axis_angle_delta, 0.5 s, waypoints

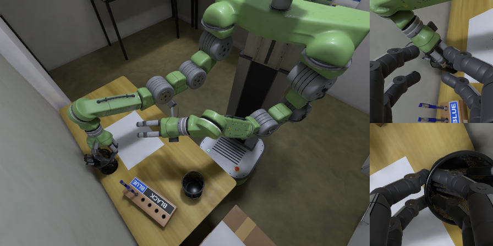R 698 -316 90, 14 19 -97, 79 -61 0, 0, tips 18 -8 147, 18 8 146, -18 8 146, -18 -7 146. L 563 -183 267, 44 -83 -34, -65 -4 -76, 27, tips 19 21 146, 18 -22 147, -18 -22 147, -18 21 146. Base. Camera 732 172 805, -43 -39 -82, -63 78 -4

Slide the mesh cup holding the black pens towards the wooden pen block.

right position: 0.0 0.0 0.4; thumb: 0.0 1.5 -0.7; index: 0.0 -2.0 -1.0; middle: 0.0 -1.9 -1.0; ring: 0.0 1.9 -1.0
left position: 0.0 0.0 0.0; gripper: 2.7; thumb: 0.0 0.0 0.0; index: 0.0 0.0 0.0; middle: 0.0 0.0 0.0; ring: 0.0 0.0 0.0
base: 0.0 0.0 0.0
